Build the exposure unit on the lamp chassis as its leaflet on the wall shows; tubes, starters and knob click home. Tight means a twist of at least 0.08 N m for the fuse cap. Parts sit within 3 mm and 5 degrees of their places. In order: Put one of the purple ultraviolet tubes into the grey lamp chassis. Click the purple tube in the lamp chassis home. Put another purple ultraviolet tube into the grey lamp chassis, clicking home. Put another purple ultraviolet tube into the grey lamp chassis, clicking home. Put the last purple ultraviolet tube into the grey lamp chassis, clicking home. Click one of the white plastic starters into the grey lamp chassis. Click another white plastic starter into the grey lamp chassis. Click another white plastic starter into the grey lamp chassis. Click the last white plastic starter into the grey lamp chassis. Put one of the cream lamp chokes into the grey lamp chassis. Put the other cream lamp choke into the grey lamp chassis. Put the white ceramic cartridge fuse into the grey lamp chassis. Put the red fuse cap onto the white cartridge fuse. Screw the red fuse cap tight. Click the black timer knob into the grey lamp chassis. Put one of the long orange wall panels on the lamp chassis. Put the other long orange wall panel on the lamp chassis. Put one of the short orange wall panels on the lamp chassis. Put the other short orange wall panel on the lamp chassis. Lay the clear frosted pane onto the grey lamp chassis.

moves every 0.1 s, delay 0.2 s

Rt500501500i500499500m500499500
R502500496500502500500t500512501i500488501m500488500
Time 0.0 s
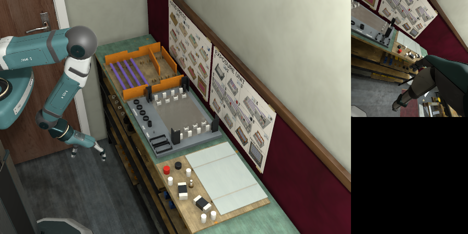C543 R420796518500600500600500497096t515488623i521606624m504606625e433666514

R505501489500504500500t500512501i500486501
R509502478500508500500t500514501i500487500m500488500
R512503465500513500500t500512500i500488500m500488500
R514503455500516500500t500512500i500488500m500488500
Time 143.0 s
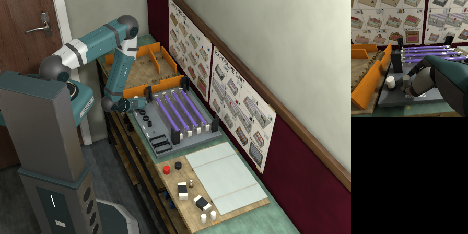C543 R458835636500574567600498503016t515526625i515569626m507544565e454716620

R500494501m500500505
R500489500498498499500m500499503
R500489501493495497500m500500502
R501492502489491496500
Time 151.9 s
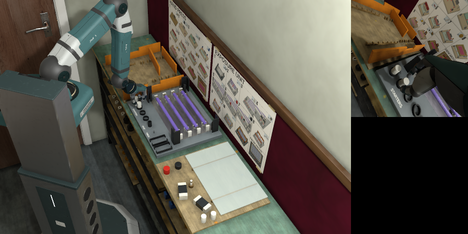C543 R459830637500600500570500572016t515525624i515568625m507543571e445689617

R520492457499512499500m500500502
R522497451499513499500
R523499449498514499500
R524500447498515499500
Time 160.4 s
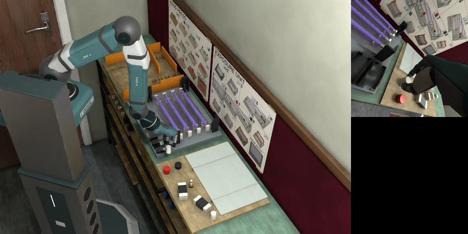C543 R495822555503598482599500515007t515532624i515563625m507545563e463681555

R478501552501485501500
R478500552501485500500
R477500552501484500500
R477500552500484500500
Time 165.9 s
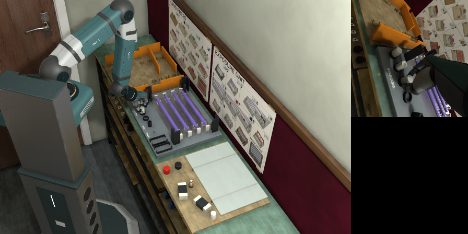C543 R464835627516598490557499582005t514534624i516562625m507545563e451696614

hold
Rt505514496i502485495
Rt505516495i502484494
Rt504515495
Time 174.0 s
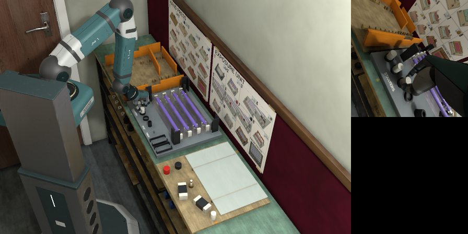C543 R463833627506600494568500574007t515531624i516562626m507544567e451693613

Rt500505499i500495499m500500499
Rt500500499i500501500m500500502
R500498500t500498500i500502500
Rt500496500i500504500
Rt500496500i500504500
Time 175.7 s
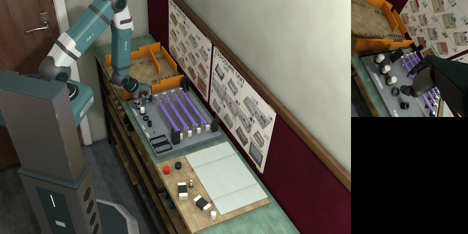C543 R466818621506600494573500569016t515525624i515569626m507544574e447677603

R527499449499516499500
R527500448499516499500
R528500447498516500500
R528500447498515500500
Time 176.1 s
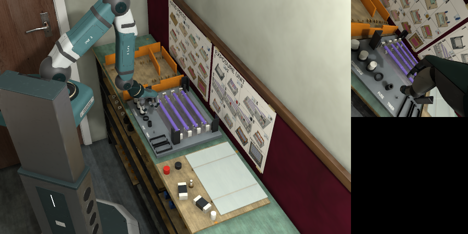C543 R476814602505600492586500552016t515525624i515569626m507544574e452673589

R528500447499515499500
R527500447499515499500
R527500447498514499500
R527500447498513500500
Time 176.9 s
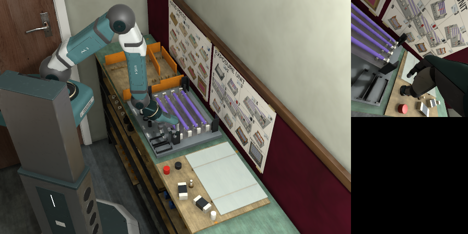C543 R499814560501599488599500512016t515525624i515569626m507544574e458674560

R526500447499510500500
R526500448498509500500i500501500
R526500448498508500500
R526499448498508499500
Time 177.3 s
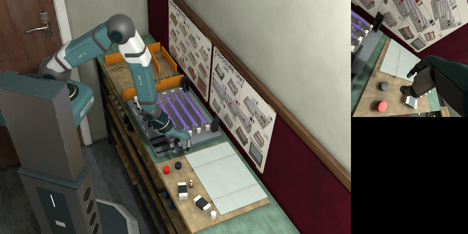C543 R510814539499599487600500496017t515524624i515569625m507544574e458677548

R525499448499507500500
R525499449499507500500
R526500449499506500500
R526500449498506499500
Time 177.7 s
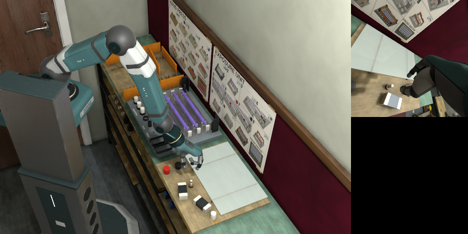C543 R521814518497599485599500485018t515524624i515570625m507544574e459681538

R525500449498505499500
R524503452499505500500
R522509457499504500500
R517517466499503500500
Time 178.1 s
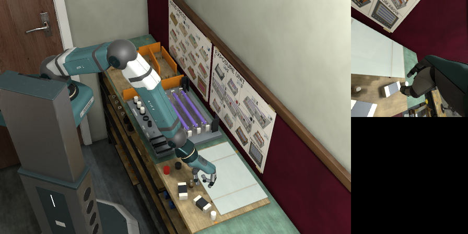C543 R532814496496599484597500477018t515524624i515570625m507544574e460689529

R511524478
R506525488499501499500
R502519495
R500511499
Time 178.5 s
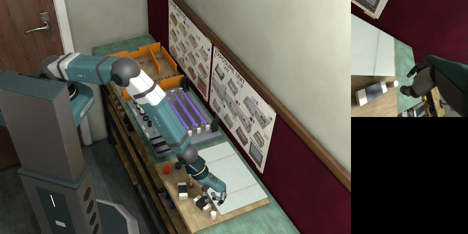C543 R539821482494599484596501472018t515524624i515570625m507544574e463702523

hold
hold
hold
R500500500
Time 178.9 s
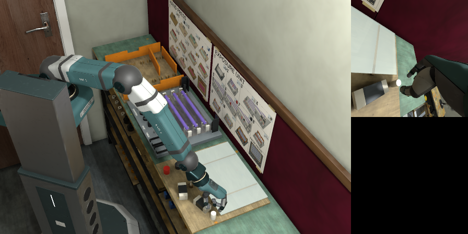C543 R540826480495598483596500472018t515524624i515570625m507544574e464707522

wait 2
R500504500
R500508500
R501513501
R501516501
R500517500
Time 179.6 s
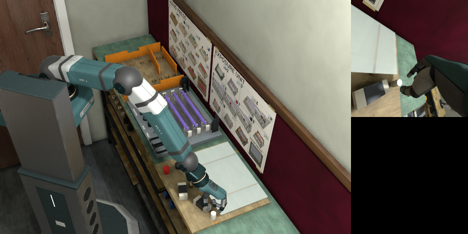C543 R540828480495598483596500472018t515524624i515570625m507544574e464708522

R500516500
R500512500
R500507500
hold
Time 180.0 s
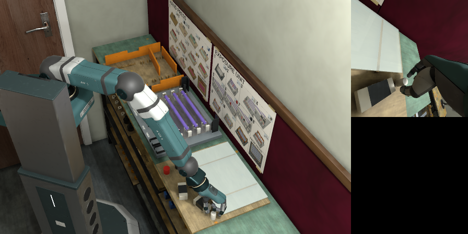C543 R540835480495599484596500472018t515524624i515570625m507544574e465714521

hold
Rt500504500i500495500
hold
Rt500504500i500494500
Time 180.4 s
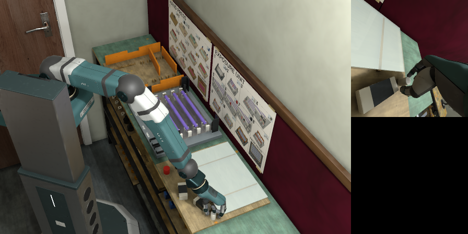C543 R540837480495598483596500472018t515524624i515570625m507544574e466716521

Rt500504500i500495500
Ri501494500
Rt500504500i501494500
Rt500502500i500496499
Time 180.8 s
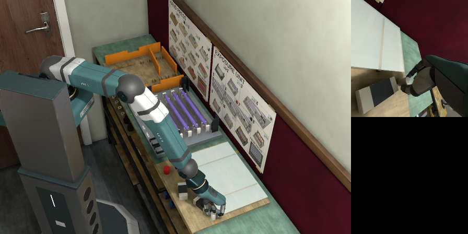C543 R540837480495598483596500472010t515529624i515563626m507544574e466716521

Rt501506498i501493497m500500498
Rt501510497i502490496m500500497
Rm500500497
Rt501511497m500500497
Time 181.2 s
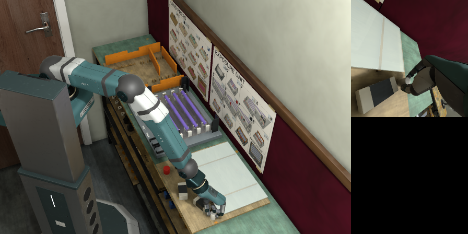C543 R540837480495598483596500472008t515529625i515561626m507544574e466716521

Rm500500497
Rm500500497
hold
Ri501490497m500500497
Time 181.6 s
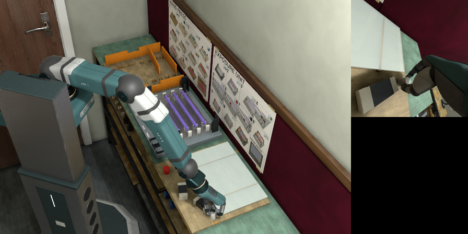C543 R540837480495598483596500472007t515530624i516561625m507544570e466716521

R500499500
R500493501m500500497
R500485502
R498475505500499500500m500500497
R495466510
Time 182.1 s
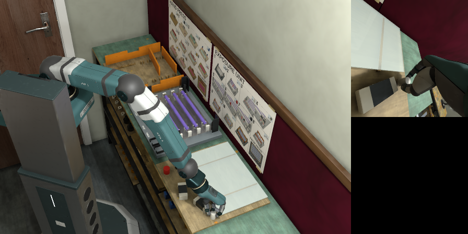C543 R540836481495598483596500472007t516530624i516561625m507544566e465715521

R489466520500498501500
R484472530500496501500
R479483539500495500500
R476492546500495500500
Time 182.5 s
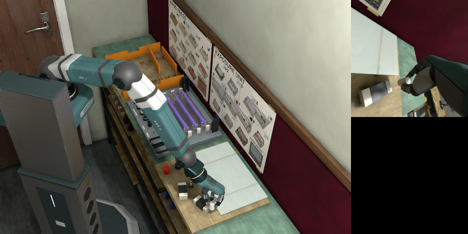C543 R538823485496598483596500473007t516530624i516561625m507544563e463702524

R474497549501494501500
R474499550501493501500
R474501550500493501500
R474501551500492500500
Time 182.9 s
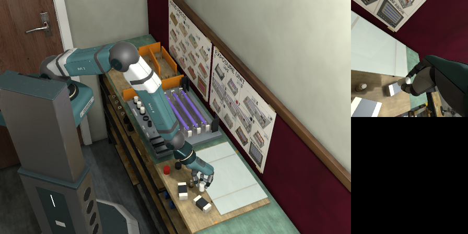C543 R528818503497598483598499481007t516530624i516561625m507544563e461689532

R474500551501492500500
R474500551501492501500
R475501551501491501500
R475501551500490500500
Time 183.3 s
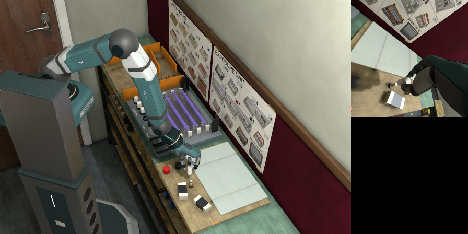C543 R517818524499598482600499492007t516530624i516561625m507544563e461683540

R474501552500489500500
R474500552500489501500
R474500551500488501500
R474500552500487500500
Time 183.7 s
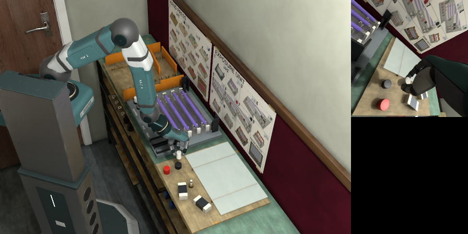C543 R506819545502598482600500507007t516530624i516561625m507544563e461680551

R474501552501487500500
R474501552501486500500
R474500552501485500500
R474500552501485501500
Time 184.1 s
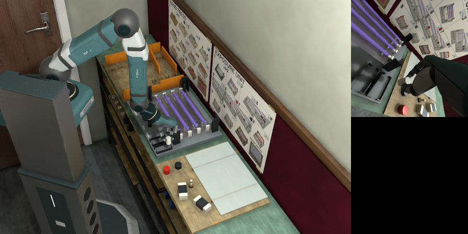C543 R495819566505598483597500525007t516530624i516561625m507544563e461678564

R473500552501484501500
R473501553501483500500
R473501553501483500500
R473501552501483501500
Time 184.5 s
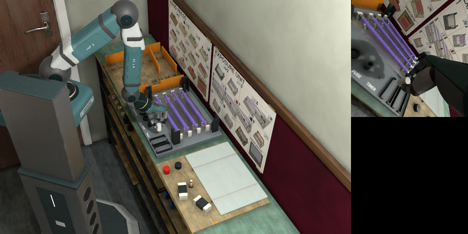C543 R484819586508598484589500546007t516530624i516561625m507544563e459678579

R474505549500484501500
R477510544501485500500
R483518534501489500500
R488523524501493500500
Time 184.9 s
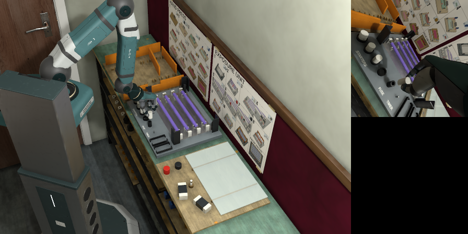C543 R473819607511598486575501566007t516530624i516561625m507544563e453679595

R493521513
R497515506
R499508502500500500500
hold
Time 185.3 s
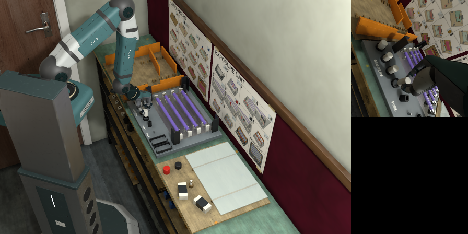C543 R468828617513598488567500574007t516530624i516561625m507544563e453687605

R500500500500500500500
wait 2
R500501500500499500500
R500502500500499499500
R500503500500499499500
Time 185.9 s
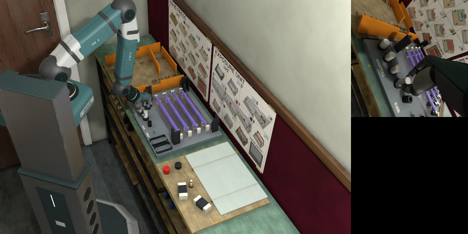C543 R468830617513599488567500574007t516530624i516561625m507544563e454690606

R500504500500499499500
R500504500
R500503500
hold
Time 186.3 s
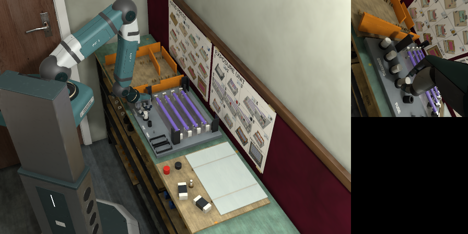C543 R468831617514598488566499575007t516530624i516561625m507544563e455691606

hold
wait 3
R500502500
R500505500t502508498i501493498m500501500
Rt500503499i500498499
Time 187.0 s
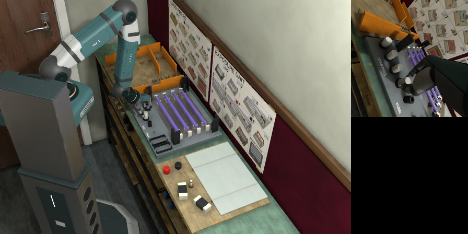C543 R468832617515598488566499575007t516530624i516561625m507544563e455692607

Rt500499500i500501500m500499500
Rt500497500i500503500m500499500
Rt500496500i500503500
hold
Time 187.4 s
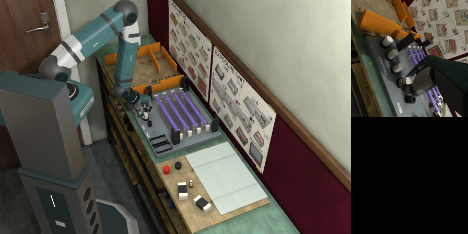C543 R468833617514598488566499575009t515529624i516562625m507544563e456693607

Rt500499500i500503500m500500504
Rm500500506
R500499500m499501507
R500495500m499500506
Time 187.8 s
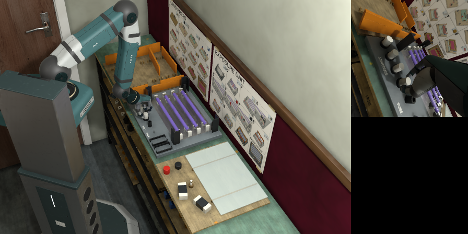C543 R468833617514598488566499575014t515526624i516566625m507544565e456694607

R500490499500501501500m500500505
R500489499502504503500
R500491499504508504500m500500502
R501494499504509505500
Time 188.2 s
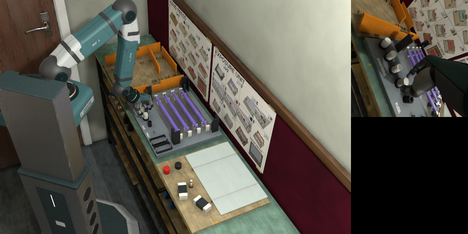C543 R468830617513598489567500574014t515526624i516567625m506544573e455691606

R501496499504508505500
R500498500502505503500
hold
hold
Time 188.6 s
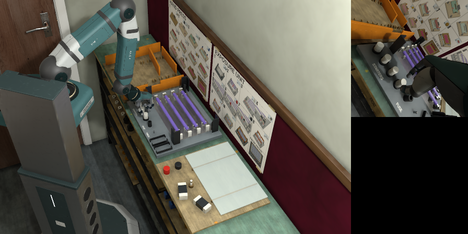C543 R468828617506600493575500566014t515526624i516567625m506543574e454687604

Rt500504500i500496500
hold
Ri500495500
Rt500503500i500495500
Rt500503500i500495500
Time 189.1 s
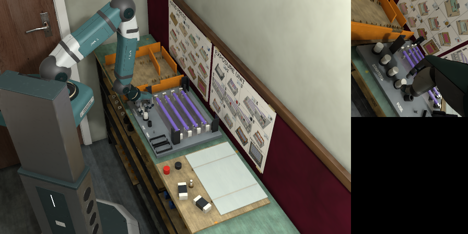C543 R468828617505600493575500566010t515529624i516564625m506543574e454687604

Ri500495500
Rt499503500i500495500
Rt500503500i501495500
Rt500503501i501494500
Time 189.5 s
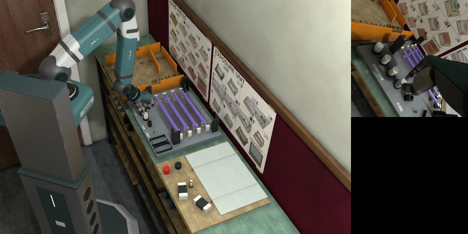C543 R468828617505600493575501566004t516532624i516559626m506543574e454687604

Rt500503501i501495500
Rt500504500
Rt500506500
Rt500506500
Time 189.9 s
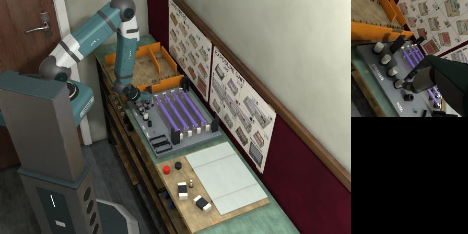C543 R468828617505600493575501566000t515535625i517552626m506543574e454687604

R500502500t500502499i500498499
R500505500t501506498i501494498m500500499
R500507500t500505498m500500497
R499510499500500500500
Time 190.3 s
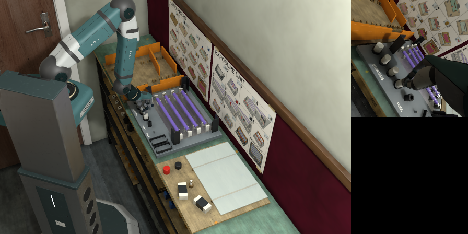C543 R468828617506600493575500566000t515540625i517552626m506543574e454688604

R499512499t501506498i501493498m500500497
R499514499t501508497i501492497m500500497
Rm500500497
Rt501508498
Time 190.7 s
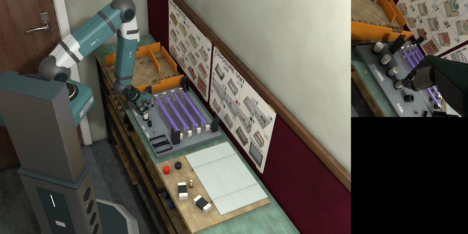C543 R468829617507600494576499566000t515539625i517550625m506544571e454689605

hold
hold
R499510498
R499506498
R499503499
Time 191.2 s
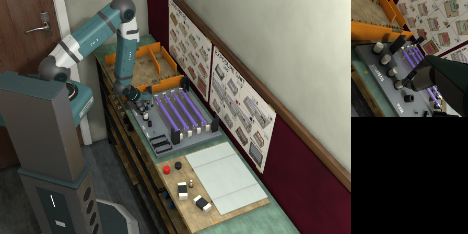C543 R468829617506600494576499565000t515539625i517550625m506544568e454689605

R499500499i501493498m500500499
Rt501503498i500499499m500500501
R500500499t500493500i499509501m500500504
Rt500487500i498516500m500500506
